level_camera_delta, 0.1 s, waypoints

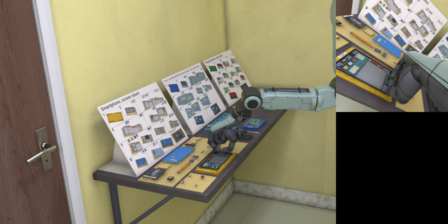R 166 629 1468, 0 100 0, -83 0 56, 0, tips 22 44 129, 25 67 130, 8 53 78, -13 51 69. Base. Camera 649, -2 29 96, 100 9 0

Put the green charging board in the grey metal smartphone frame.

R500507500t501504498i500497498m500499500r500499501 B500500500
